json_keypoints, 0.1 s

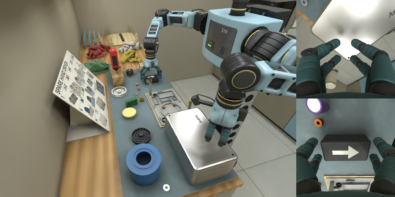R 402 -206 910, 0 0 -100, -100 1 0, 101, tips 19 -59 131, 19 59 131, -19 59 131, -19 -59 131. L 382 414 1043, 0 0 -100, -72 -70 0, 19, tips 19 18 131, 19 -18 131, -19 -17 131, -19 17 131. Base. Camera 655 659 1440, -20 -76 -62, -96 28 -3
{"right": {"points": [402.0, -205.9, 1030.2, 462.5, -206.6, 910.0, 341.1, -205.8, 910.3], "thumb": [18.6, -58.8, 131.1], "index": [18.6, 58.7, 130.8], "middle": [-18.6, 58.7, 130.7], "ring": [-18.6, -58.7, 130.8]}, "left": {"points": [382.1, 413.9, 1163.2, 368.0, 400.8, 1043.1, 395.9, 427.9, 1043.2], "thumb": [18.6, 17.6, 131.3], "index": [18.6, -17.5, 131.3], "middle": [-18.6, -17.3, 131.2], "ring": [-18.6, 17.5, 130.9]}, "base": [0.0, 0.0, 0.000]}

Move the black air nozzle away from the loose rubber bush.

{"right": {"points": [401.6, -206.3, 1028.8, 462.4, -207.0, 908.8, 341.0, -206.1, 908.7], "thumb": [18.6, -59.2, 131.3], "index": [18.6, 58.8, 130.7], "middle": [-18.6, 58.8, 130.7], "ring": [-18.6, -58.8, 130.7]}, "left": {"points": [382.1, 414.1, 1163.2, 368.0, 401.0, 1043.2, 395.8, 428.0, 1043.3], "thumb": [18.6, 17.1, 131.2], "index": [18.6, -18.0, 131.2], "ring": [-18.6, 17.4, 131.0]}, "base": [0.0, 0.1, 0.000]}
